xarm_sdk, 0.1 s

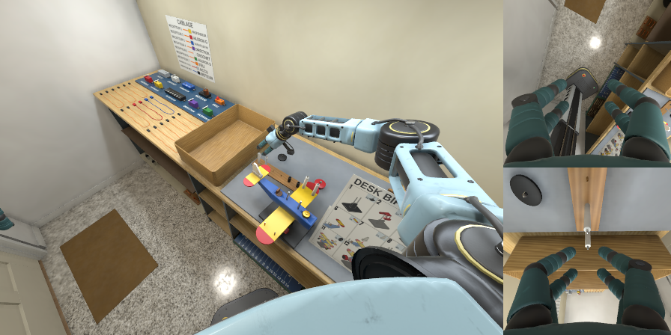R 642 -286 144, 46 26 -85, -49 87 0, 30, tips 19 -23 131, 19 23 131, -19 23 131, -19 -23 131. L 360 356 414, 0 0 -100, 81 -59 0, 56, tips 19 36 131, 19 -36 131, -19 -36 131, -19 36 131. Base. Head -21 50. Camera 125 -27 701, 59 -23 -77, -35 -94 0
right.set_servo_cartesian([642.3, -285.8, 144.1, 179.9, 32.2, -150.6])
right.set_gripper_position(230)
right.move_thumb(18.7, -23.2, 131.1)
right.move_index(18.6, 23.3, 131.4)
right.move_middle(-18.6, 23.0, 131.0)
right.move_ring(-18.6, -22.8, 131.0)
left.set_servo_cartesian([360.0, 355.7, 414.2, 179.9, 0.1, 53.7])
left.set_gripper_position(426)
left.move_thumb(18.6, 36.0, 131.0)
left.move_index(18.6, -36.1, 131.0)
left.move_middle(-18.6, -36.0, 130.9)
left.move_ring(-18.6, 35.6, 130.6)
base.move(0.0, 0.0, 0.0)
head.move(-20.7, 50.4)

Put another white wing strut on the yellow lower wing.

right.set_servo_cartesian([641.1, -286.8, 136.4, 180.0, 32.1, -150.6])
right.move_index(18.6, 23.3, 131.3)
right.move_middle(-18.6, 22.6, 130.9)
left.set_servo_cartesian([360.2, 355.9, 414.1, 179.9, 0.1, 53.7])
left.set_gripper_position(432)
left.move_thumb(18.6, 36.6, 131.1)
left.move_index(18.6, -36.4, 131.0)
left.move_middle(-18.6, -36.3, 130.9)
left.move_ring(-18.6, 36.7, 130.7)
base.move(0.1, 0.0, 0.0)
